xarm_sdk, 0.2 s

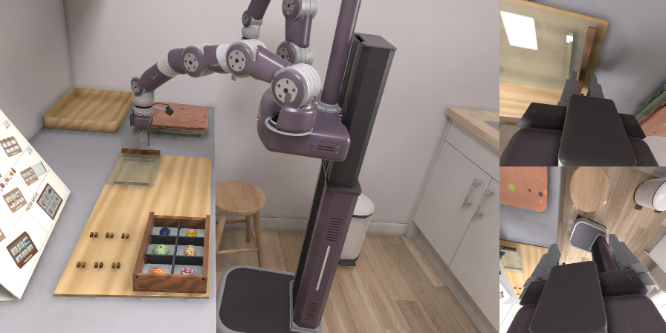R 237 -379 1075, 0 0 -100, -83 -56 0, 94. L 551 -63 862, 0 -1 -100, 19 -98 1, 24. Base. Camera 118 1144 1488, 3 -88 -47, -99 -10 12
right.set_servo_cartesian([236.8, -379.1, 1075.2, -179.9, 0.1, -55.9])
right.set_gripper_position(850)
left.set_servo_cartesian([550.8, -63.1, 861.7, 179.4, 0.3, 10.8])
left.set_gripper_position(213)
base.move(0.0, 0.0, 0.0)

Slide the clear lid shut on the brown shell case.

right.set_servo_cartesian([236.6, -379.1, 1075.1, -179.9, 0.1, -55.9])
left.set_servo_cartesian([554.3, -62.0, 845.5, 179.2, 0.0, 10.8])
